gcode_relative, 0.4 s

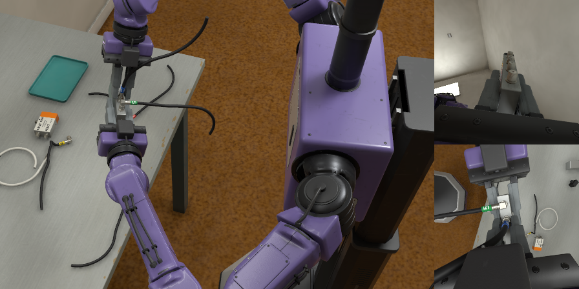R 496 -4 1151, 14 36 -92, 92 31 26, 16. L 506 3 1109, 31 -95 0, 92 30 26, 24. Camera 231 833 2049, 4 -63 -78, -99 -11 4

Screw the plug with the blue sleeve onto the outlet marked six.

T1 G91 G1 X4.9 Y4.2 Z1.5 A-9.7 B-0.1 C37.5 S15.5
T2 G91 G1 X0.0 Y0.1 Z0.0 A0.0 B0.0 C0.0 S0.4
